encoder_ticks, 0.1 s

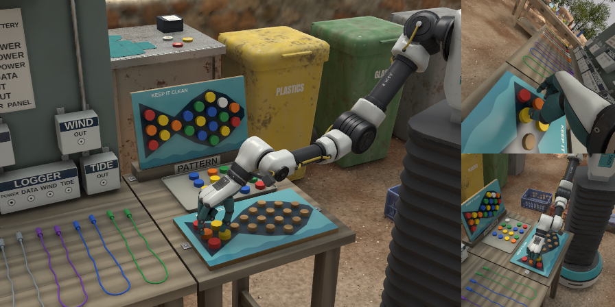R joints 33 12 61 -1 -50 17, 633 -379 48, 14 -4 -99, 93 -33 15, 26, tips 15 19 124, 15 77 126, 7 44 74, -10 40 66, -21 39 59. Torso joints 405. Base. Camera 1484 490 850, -65 -62 -44, -69 72 1
2426,2190,2737,2032,1480,2246,26,15,19,124,15,77,126,7,44,74,-10,40,66,-21,39,59,405,0,0,2048

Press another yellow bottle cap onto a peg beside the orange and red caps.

2415,2186,2729,2021,1495,2252,31,15,13,125,15,76,126,7,44,74,-10,40,66,-21,39,59,404,0,0,2048
